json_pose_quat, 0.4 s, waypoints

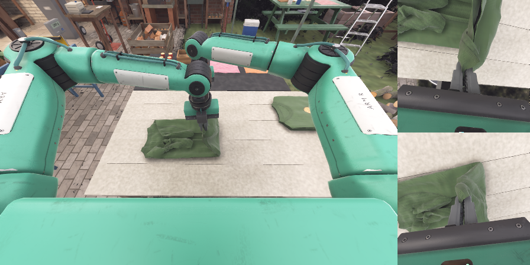R 654 -18 222, 0 -11 -99, 1 -99 11, 4. L 450 -19 221, 0 -10 -99, 0 -99 10, 5. Base. Head 0 54. Camera 129 0 631, 58 0 -81, 0 -100 0
{"right": {"position": [0.654, -0.018, 0.222], "rotation": [0.055, 0.998, 0.003, -0.001], "gripper": 0.004}, "left": {"position": [0.450, -0.019, 0.221], "rotation": [0.052, 0.999, 0.001, 0.000], "gripper": 0.005}, "base": [0.000, 0.000, 0.000], "head": [0.001, 0.943]}

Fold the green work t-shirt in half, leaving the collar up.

{"right": {"position": [0.654, -0.016, 0.221], "gripper": 0.000}, "left": {"position": [0.450, -0.017, 0.221], "gripper": 0.000}, "base": [-0.003, 0.088, 0.002], "head": [0.000, 0.941]}
